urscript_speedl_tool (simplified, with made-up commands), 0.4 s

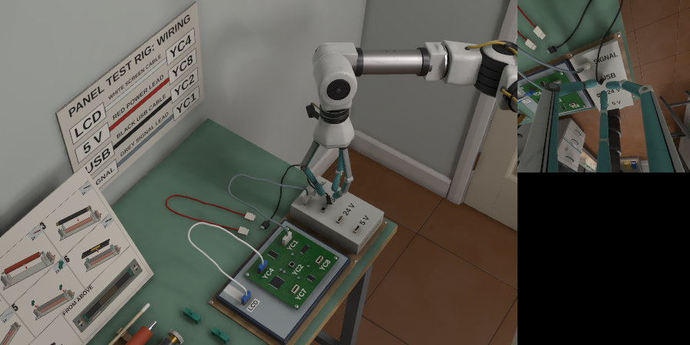R 167 1341 1039, 5 98 -19, 100 -4 6, 17, tips 0 -22 200, 10 6 199, -10 6 200. Base. Camera 1437, 0 78 63, 100 0 0

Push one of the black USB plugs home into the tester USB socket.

speedl(in_tool([0.004, -0.001, 0.033, 0.00, -0.01, 0.02]), a=5)
rq_move(229)
set_thumb([0.000, 0.000, 0.000])
set_index([0.000, 0.000, 0.000])
set_middle([0.000, 0.000, 0.000])
set_base([0.000, 0.000, 0.000])
